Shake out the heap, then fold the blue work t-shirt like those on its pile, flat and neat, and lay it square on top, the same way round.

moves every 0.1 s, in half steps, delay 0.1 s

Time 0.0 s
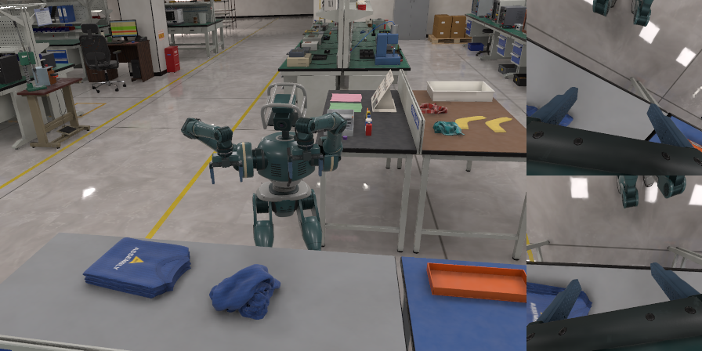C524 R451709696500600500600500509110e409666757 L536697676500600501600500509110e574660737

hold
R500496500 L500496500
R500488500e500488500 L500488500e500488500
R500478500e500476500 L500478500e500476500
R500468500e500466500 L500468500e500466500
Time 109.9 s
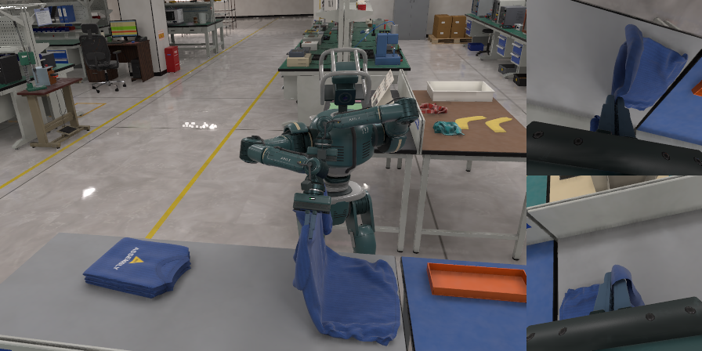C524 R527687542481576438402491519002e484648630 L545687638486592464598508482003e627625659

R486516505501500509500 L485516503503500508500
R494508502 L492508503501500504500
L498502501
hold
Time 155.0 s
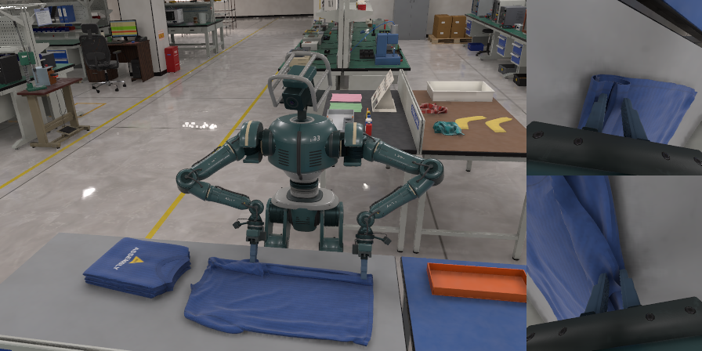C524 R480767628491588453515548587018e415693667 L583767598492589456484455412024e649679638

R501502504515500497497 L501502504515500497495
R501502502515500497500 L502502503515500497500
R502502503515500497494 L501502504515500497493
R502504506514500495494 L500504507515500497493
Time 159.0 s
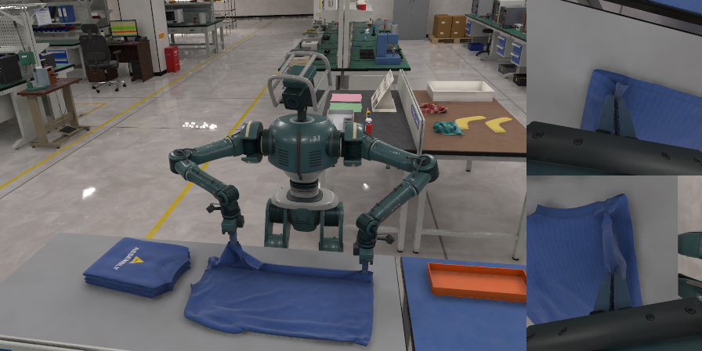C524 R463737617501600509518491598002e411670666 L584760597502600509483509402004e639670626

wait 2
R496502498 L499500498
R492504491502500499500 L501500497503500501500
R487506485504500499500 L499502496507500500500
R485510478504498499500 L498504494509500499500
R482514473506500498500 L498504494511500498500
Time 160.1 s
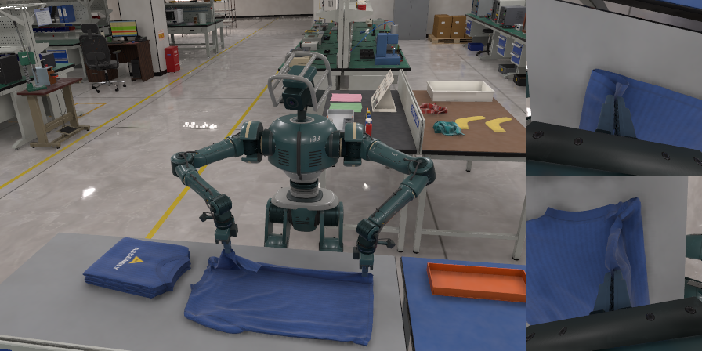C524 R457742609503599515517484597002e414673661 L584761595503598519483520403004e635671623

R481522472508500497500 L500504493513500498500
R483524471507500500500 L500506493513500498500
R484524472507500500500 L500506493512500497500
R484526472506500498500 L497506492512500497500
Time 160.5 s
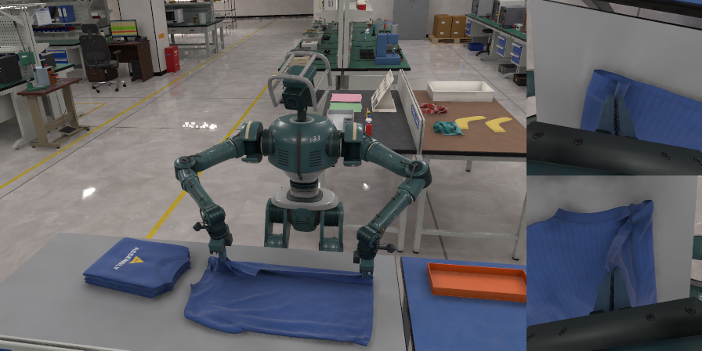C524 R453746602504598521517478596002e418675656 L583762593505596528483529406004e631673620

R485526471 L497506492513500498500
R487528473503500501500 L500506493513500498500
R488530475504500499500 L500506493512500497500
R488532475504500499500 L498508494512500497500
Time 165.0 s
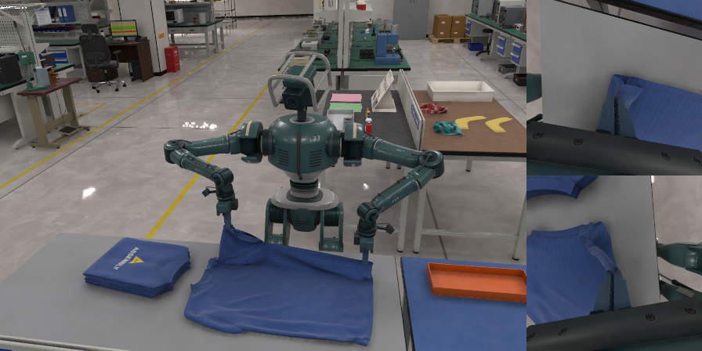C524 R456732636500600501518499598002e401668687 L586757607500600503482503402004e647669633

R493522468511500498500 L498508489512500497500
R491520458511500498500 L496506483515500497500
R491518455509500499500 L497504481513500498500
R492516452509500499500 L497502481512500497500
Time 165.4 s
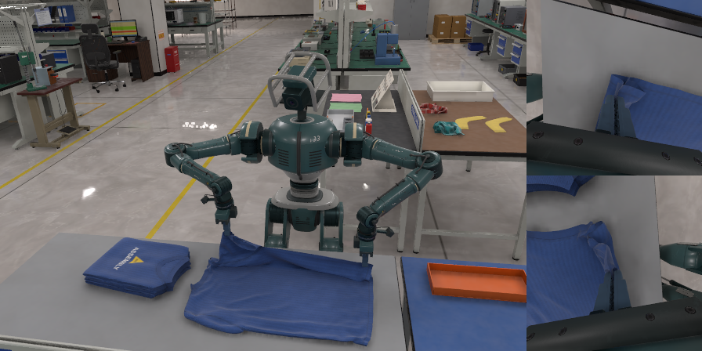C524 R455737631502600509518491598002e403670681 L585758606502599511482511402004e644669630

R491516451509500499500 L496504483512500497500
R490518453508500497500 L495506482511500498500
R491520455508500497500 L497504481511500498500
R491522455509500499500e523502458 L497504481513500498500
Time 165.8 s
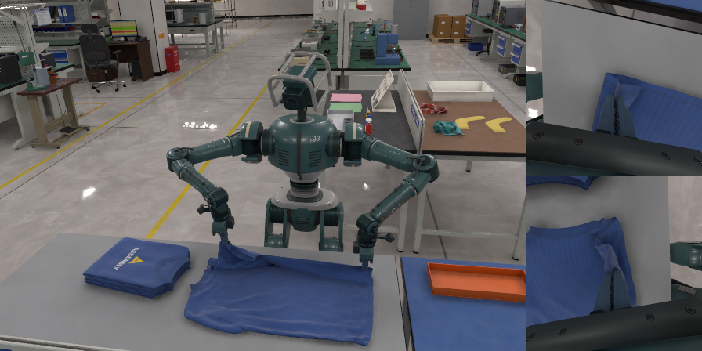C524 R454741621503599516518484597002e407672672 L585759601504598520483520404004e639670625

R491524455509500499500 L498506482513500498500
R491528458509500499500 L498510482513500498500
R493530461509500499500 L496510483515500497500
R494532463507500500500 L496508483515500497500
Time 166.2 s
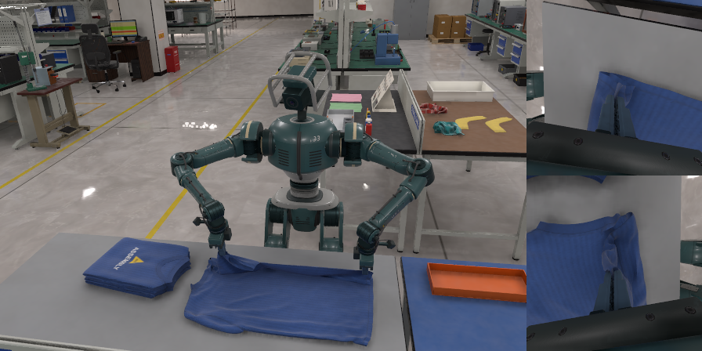C524 R452746611504597523517476596002e413674662 L584761597505595530483530406004e633672621

R493534464506500498500 L497510485515500497500
R494538466506500498500 L497512485515500497500
R494538466507500500500 L497512485514500495500
R494538466507500500500 L497512485514500495500
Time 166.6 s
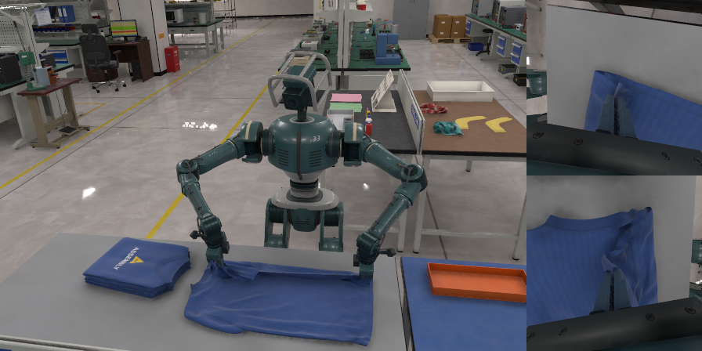C524 R451754604506596529517470594002e420679654 L583763594507591541484541410004e626676617

R493538468506500498500 L498512487513500498500
R495536475506500498500 L497510488512500499500e464516486
R495532479506500498500 L498510489511500498500e466512489
R496524483 L497506492508500497500
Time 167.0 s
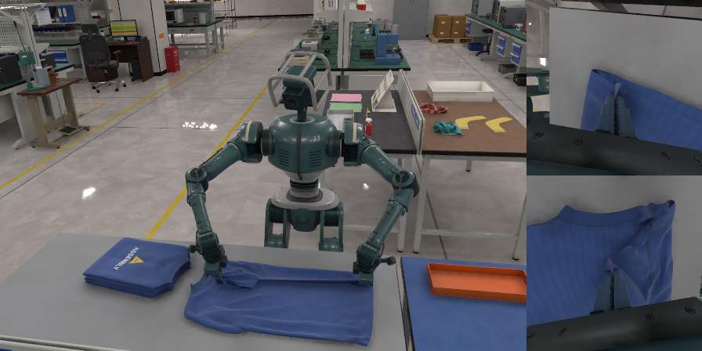C524 R449762597507594535517465592002e430685647 L583766591508586550485551415004e618680614

R498516489503500501500 L499504496504500499500
R499508496 L501502497
hold
hold
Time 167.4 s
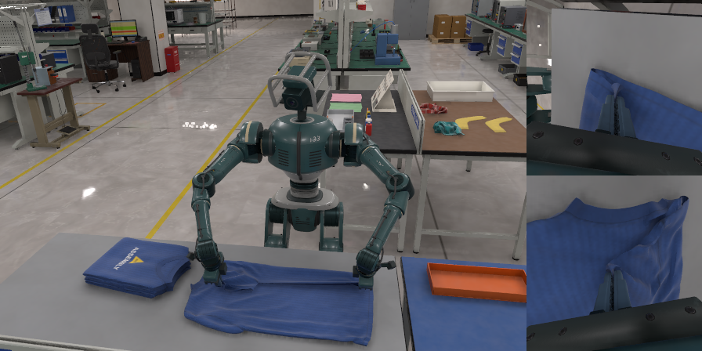C524 R449766594507593537517462591002e435688644 L583767590509584554485554417004e614682613

hold
L500500500502500499500
R499500498
R501500494
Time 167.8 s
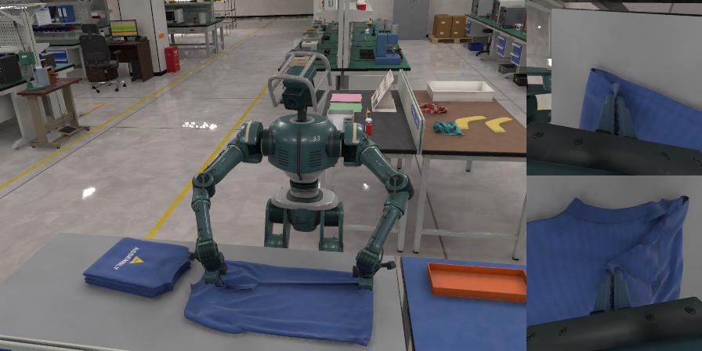C524 R449766594507593537517463591002e435688644 L583767590509584554485555418004e614682613

R504500492
R504500492
R504500492 L502500499
R503502491
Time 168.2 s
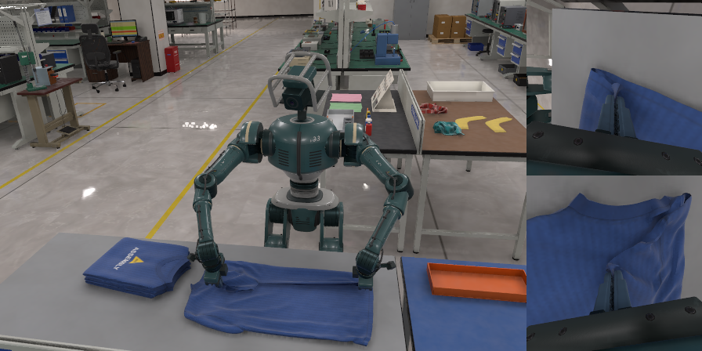C524 R450766593507593537517463591002e437688643 L583767590509584554485555418004e613682613

R505502489500498500500 L499500498
R506500491 L499500498499500498500
R504500492
hold
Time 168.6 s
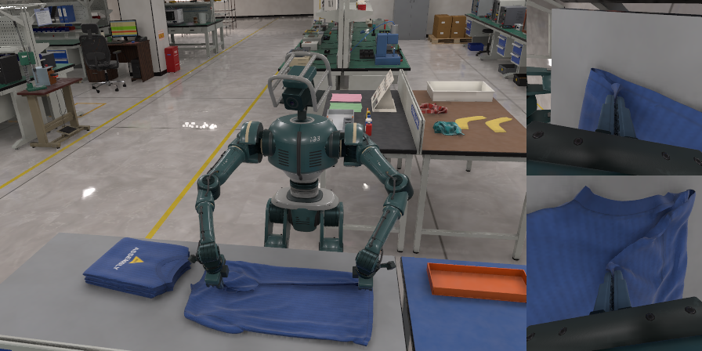C524 R451766591507593537516463591002e440689641 L582767589510584554486555417004e613682613

hold
R500500500
hold
R500500500500500500527 L502500499500500500526
hold
L500500500
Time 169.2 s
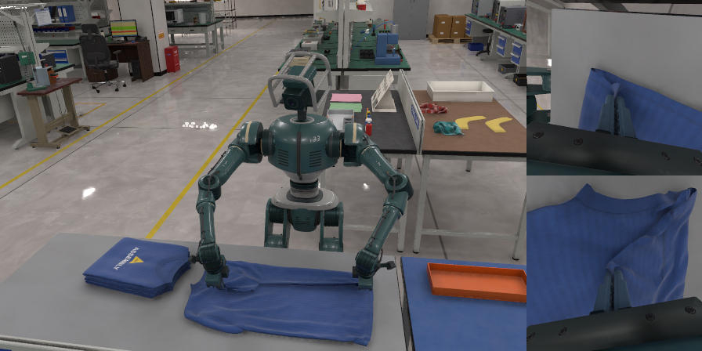C524 R451766590507593537516463591002e441689641 L583767589510584554486554417007e613682613

hold
hold
hold
hold
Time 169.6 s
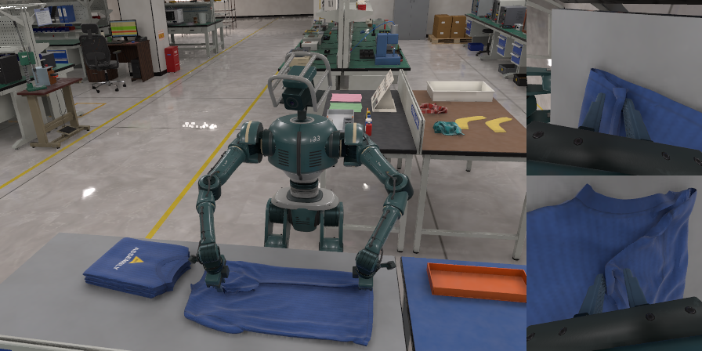C524 R451766590507593537516463591029e441689641 L583767589510584554486554417030e613682613

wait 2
R500494493498500501500 L498494494498500501500
R498484487494500502500 L497488485494500502500
R495474479489502502500 L497480473487500502500
R495468475488502503500 L494470466483500504500
R498462475487500502500 L492458462482500505500
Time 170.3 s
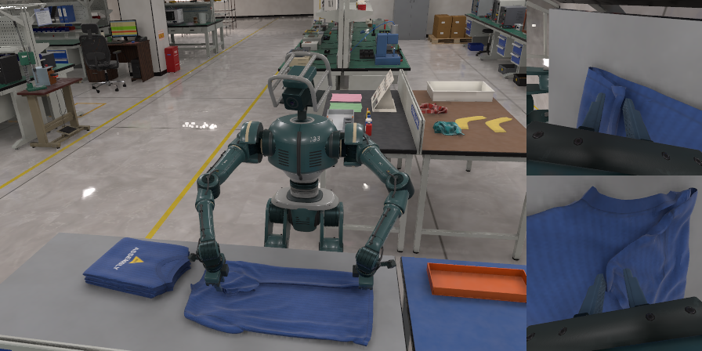C524 R450763588506594533517467593029e440687641 L582764586509587549485550415030e614680613

R499458477485500503500e478466503 L492452462479502505500
R499458481485500503500 L489448466478500503500
R502462484487500502500 L489444469481500503500e518460505
R501464487489500502500 L488442472481500503500e519458507
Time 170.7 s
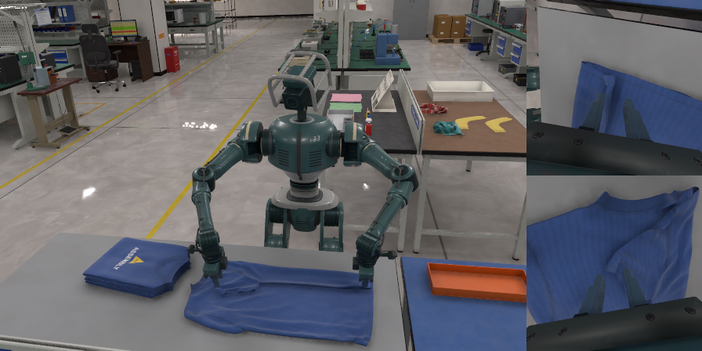C524 R450754583504597522517477596029e435680642 L580754578507593535483536408030e618673613

R501464487489500502500 L489442473481500503500e517460508
R503464486487500502500 L489442473481500503500
R504466488487500502504 L487442473483500504500
R503464486489500502500 L487442470485500503500
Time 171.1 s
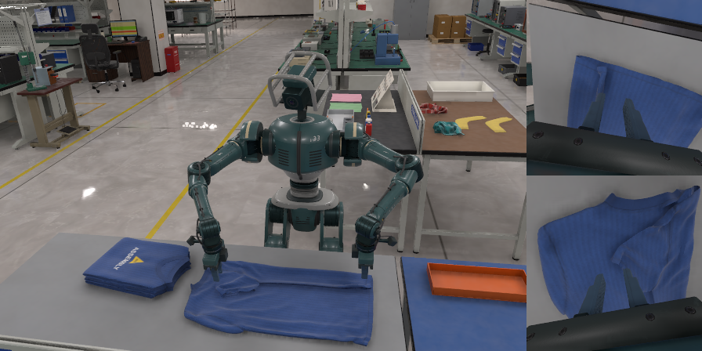C524 R451746580502599513518487598029e431675644 L578741572504598521483521404030e621664615

R503462483492500503507 L489444469487500502503
R503460483494500502500 L488446467488500503500
R502458482493500500505 L487444466489500502500
R502458482 L488444467491500501500e483474497
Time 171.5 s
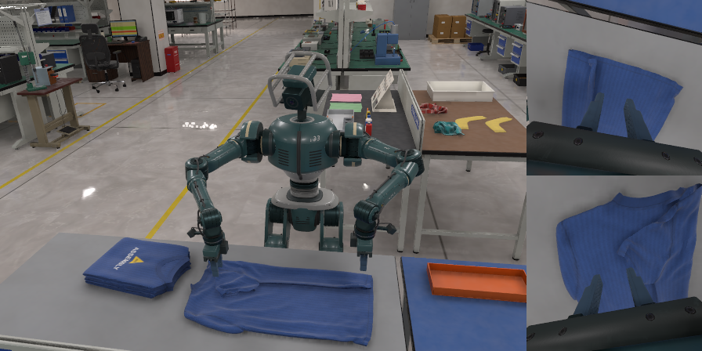C524 R451738576501600506518494598039e430671644 L575729565502599510482510402033e621659615

R502458482496500501504 L487446466491500501503e482472498
R504462481494500502500 L489454469491500501500
R503466483 L489460473492500503500
R502476489497500499500 L493470478494500502500
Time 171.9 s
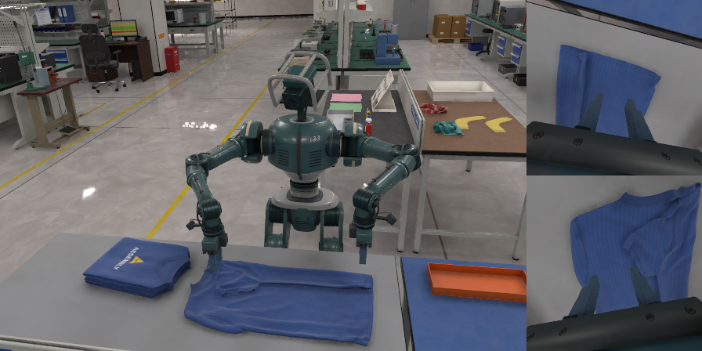C524 R452729572500600502518498598048e431667643 L572717558501600503482504402036e618654614

R502484492497500499500 L495480486
R499492496498500501500
R499498498498500501503 L499498498
hold
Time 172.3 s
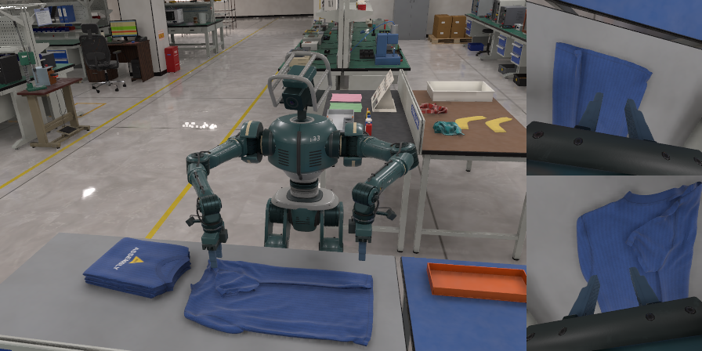C524 R452725570500600500518500598048e432666643 L571712554500600501482501402036e616653614

hold
hold
hold
R500504500 L500504500
R500516500e503510498 L500516500e500512500
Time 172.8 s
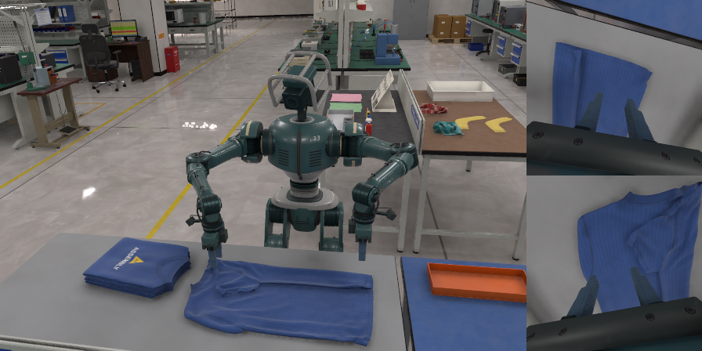C524 R452725570500600500518500598051e432666643 L571713554500600501482501402036e616653614

R500532500e503524498 L500532500e500528500
R500544500e502538499 L500544500e500540500
R500548500e502544499 L500548500e500544500
R500546500e502544499 L500544500e500544500
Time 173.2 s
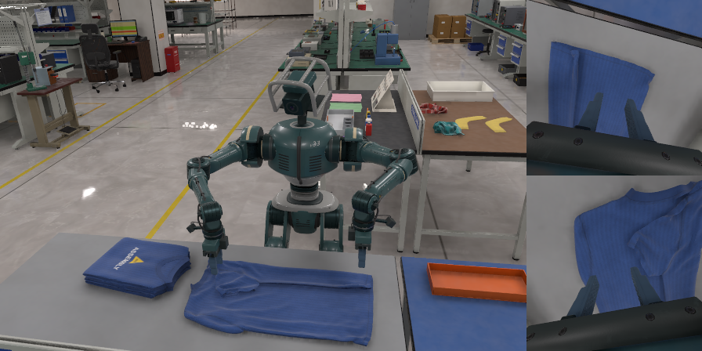C524 R452733570500600500518500598051e432671643 L571720554500600501482501402036e616658614

R500540500e502542499 L500540500e500542500
R500540500e502542499 L500542500e500542500
R500542500e502544499 L500542500e500542500
R500540500e502542499 L500540500e500540500
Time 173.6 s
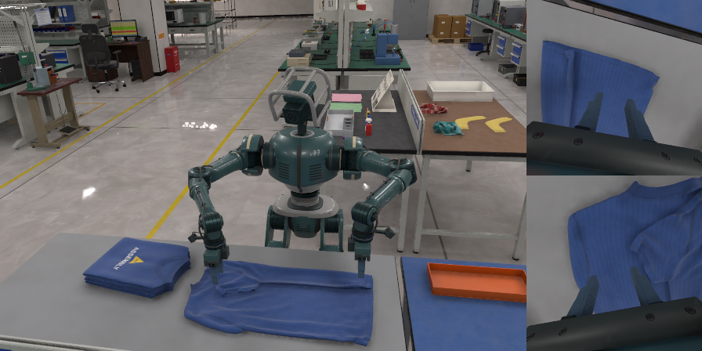C524 R452742570500600500518500598051e432680643 L571730554500600501482501402036e616668614

R501530502e500536500 L500528500e501536502
L500512500
R500502500
hold
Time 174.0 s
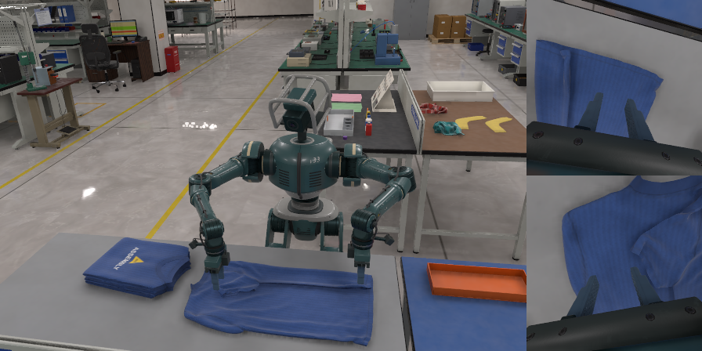C524 R452747570500600500518500598051e432688643 L571735554500600501482501402036e616675614

hold
hold
hold
B509500501
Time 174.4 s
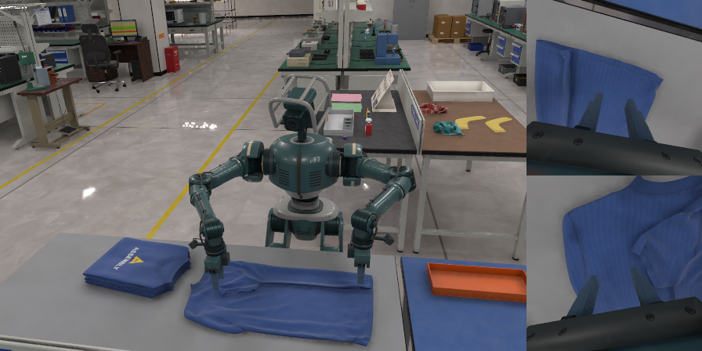C524 R452748570500600500518500598051e432687643 L571735554500600501482501402036e616675614

B523500502
B535500502
B538500502
B530500502
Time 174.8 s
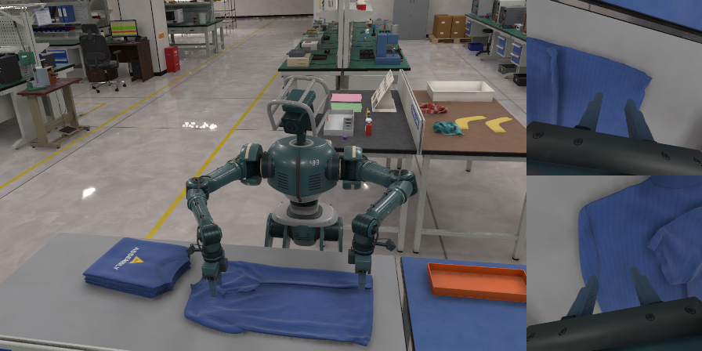C524 R451748559500600500518500598051e430687634 L570735544500600501483501402036e615675606

B514500502
hold
R501496504500500500500
hold
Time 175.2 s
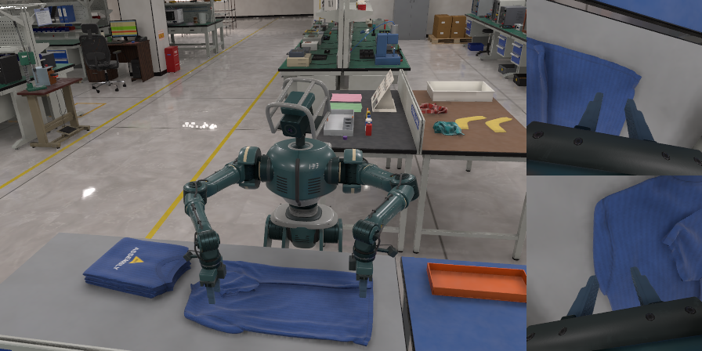C524 R451747553500600500517500599051e429688625 L570735539500600501483501401036e613675598

hold
hold
hold
hold
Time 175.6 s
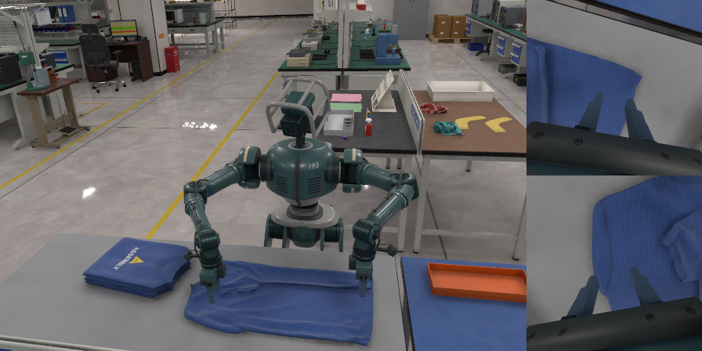C524 R450748553500600500517500599051e430688626 L570735539500600501483501401036e613675598

R500500500
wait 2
R498500497 L499506496
R496502493500500500497 L498512489
R495504489 L497518481
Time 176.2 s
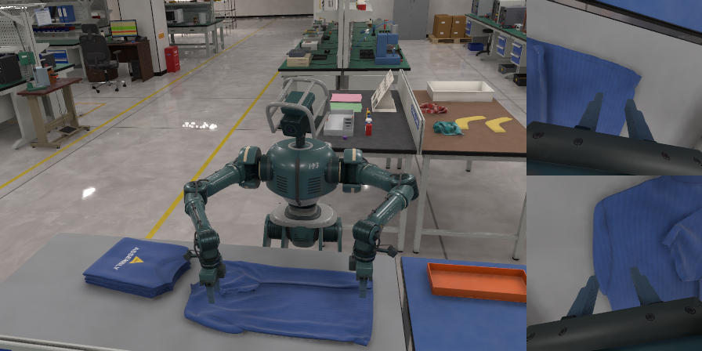C524 R450747553500600500517500599050e430688626 L570736538500600501483501401036e613675598

R491504487 L496524476
R490508485 L494534473
R490512482500500500496 L494538470
R489516481 L494542470
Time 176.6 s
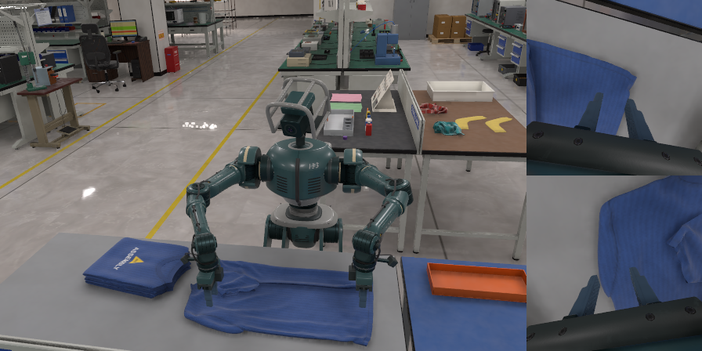C524 R448749550500600500517500599044e432689624 L569742533500600501483501401036e608679596

R489520483498500501497 L494542470
R490526485 L495544472
R491528487 L496546476498502501500
R492532488 L495548479
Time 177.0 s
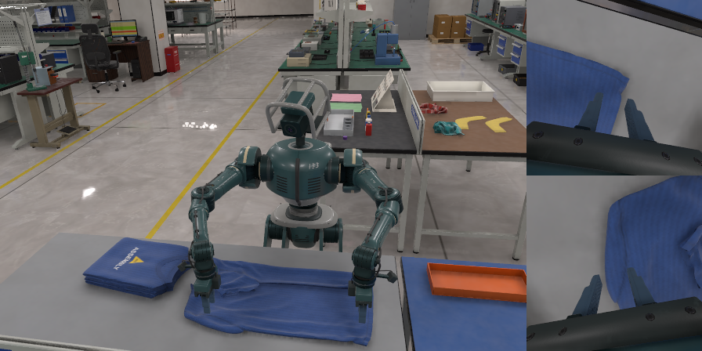C524 R446754546500600500517500599041e437691621 L568751526500600501483501401036e600686593

R495534489500502500495 L498548482497500499500
R494536492 L497550488
R498538497 L499548491
R499538498 L499542496
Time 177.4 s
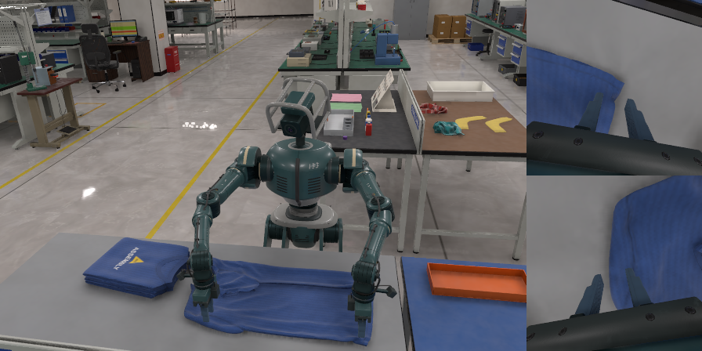C524 R445762545500600500518500598036e442696619 L567762523500600500483500402036e593693592

R500536500 L499536498
R499528498 L500526500
R500520500 L500516500
L500508500
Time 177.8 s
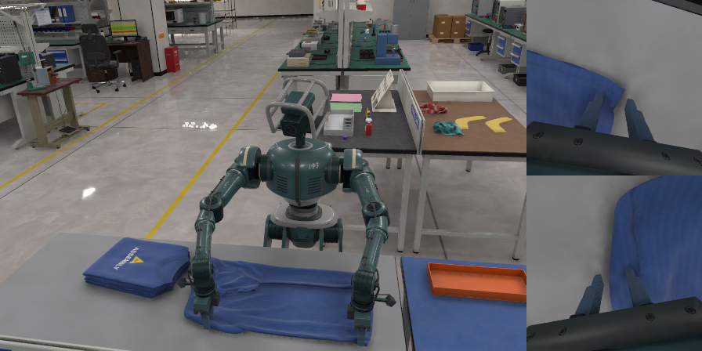C524 R445769544500600500518500598036e444700619 L567769523500600500483500402036e589698593

R500502500
hold
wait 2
R500502500 L500502500
R500504500 L500506500
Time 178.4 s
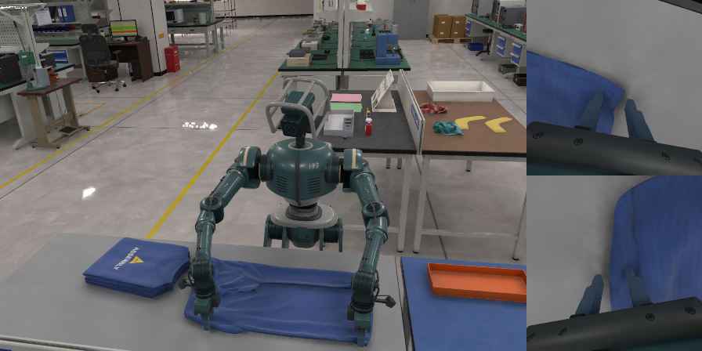C524 R445769544500600500518500598036e445701619 L567770523500600500483500402036e589699593

R500506500 L500508500
R500508500 L500508500
R500508500 L500506500
R500506500 L500506500
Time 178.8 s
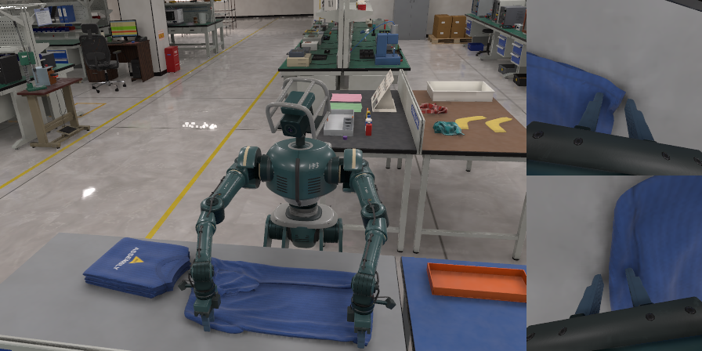C524 R445771544500600500518500598036e445702618 L567771523500600500483500402036e589700593

R500506500 L500508500
R500506500500500500494 L500508500500500500493
R499504503 L499504503
R501504504500500500493 L499504506500500500487
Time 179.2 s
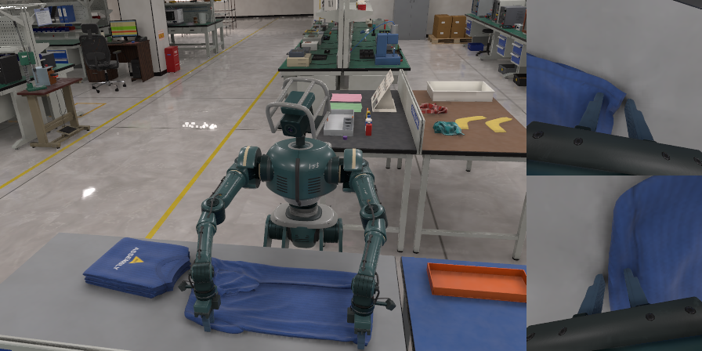C524 R445771545500600500518500598030e446702618 L567773523500600500483500402031e588701593

R502504506 L501504504
R502504506500500500492 L502504506500500500493
R500506507 L503506508
R499506506500500500494 L502506506500500500495
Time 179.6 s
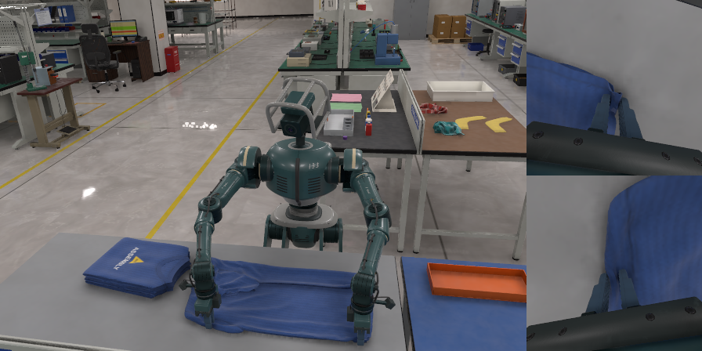C524 R445771546500600500518500598016e443702620 L567772524500600500482500402015e591700593

R500506507 L502508506
R502508506500500500494 L502508506500500500495
R501508509500500500495 L503508508500500500495
R500508507 L503508505
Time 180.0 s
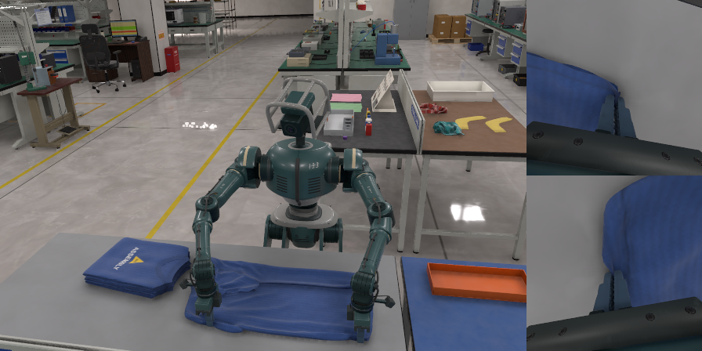C524 R446771547500600500518500598003e440702621 L568773526500600499483499402004e594699593

hold
L503508505
hold
hold
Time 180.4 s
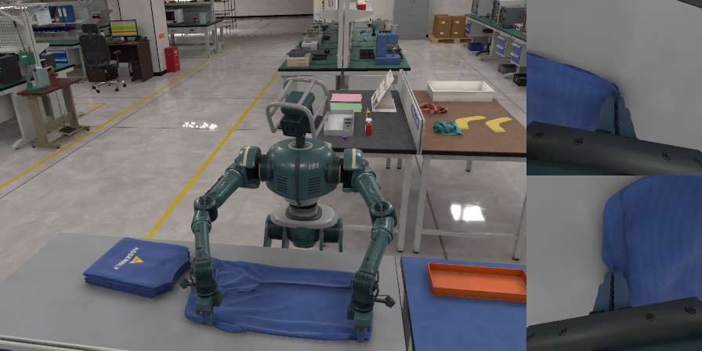C524 R446771548500600499518501598003e439701621 L568773526500600499483499402004e596699593

hold
R499502506 L503504505
R500496507 L502498506
R501486509 L502488506
R501474509 L503480508503500501500
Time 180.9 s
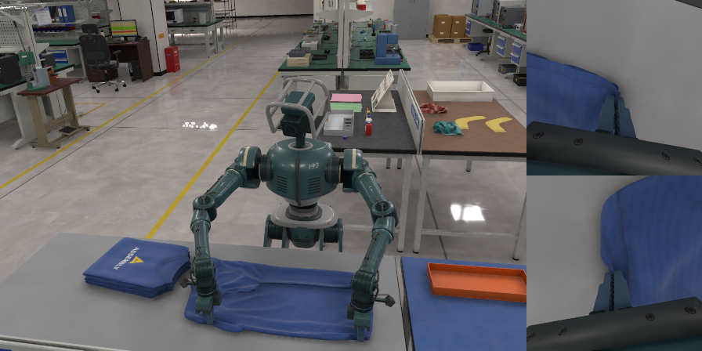C524 R446771548500600500518500598003e438701622 L568772527500600499483499402004e597698593

R501466509 L504472509
R501464512 L503470512502500499500
R501464516 L505470514
R502464518 L503472515500500500500
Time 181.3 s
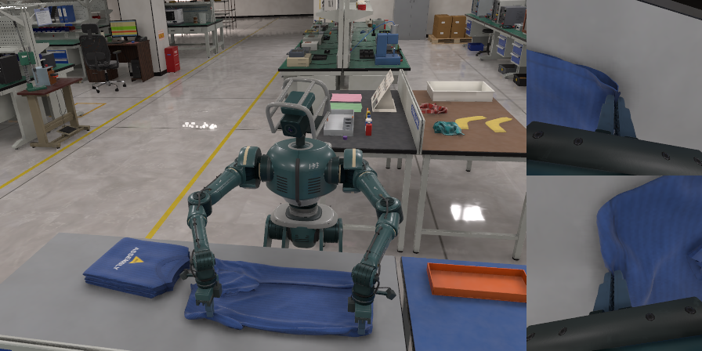C524 R446764551500600500518500598003e433698624 L568766529500600501482501402004e601695594

R502466518498500501500 L504474517496500501500
R503468519497500502500 L505476521491500501500
R504468524496500501500 L505480525492500503500
R505470525496500501500 L506480527492500503500
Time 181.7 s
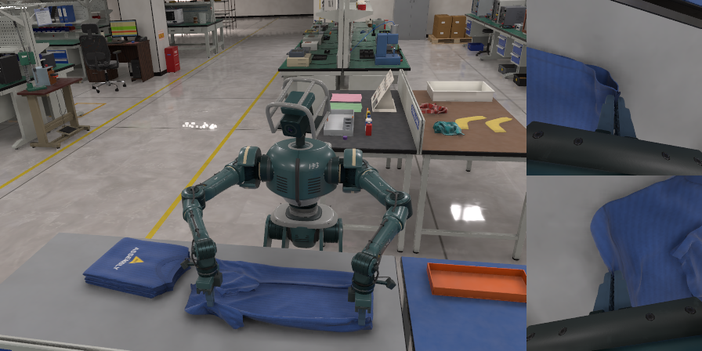C524 R447756555499600498518502598003e427694628 L569760533500600496483496402004e609690595

R503472527496500501500e471478525 L507482529491500501500e542476515
R505474528496500501500 L507484529493500500500
R503480527496500501500 L507488529494500502500
R503484522 L505492525496500501500
